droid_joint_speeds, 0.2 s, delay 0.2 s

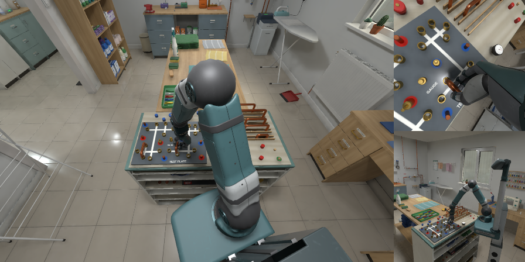R joints -9 27 124 29 118, 478 89 92, 21 57 -79, -25 -75 -61, 11, tips 15 34 124, 24 60 125, 6 59 125. Torso joints 727. Base. Head -21 51. Camera 11 146 792, 58 -22 -78, -35 -94 0

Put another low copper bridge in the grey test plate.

[0.02, 0.10, -0.08, 0.04, -0.35, 1.00, -0.005, -0.011, 0.002, 0.000, 0.000, 0.000, 0.000, 0.000, 0.000, 0.000, 0.000, 0.000, 0.00, 0.00, 0.00]
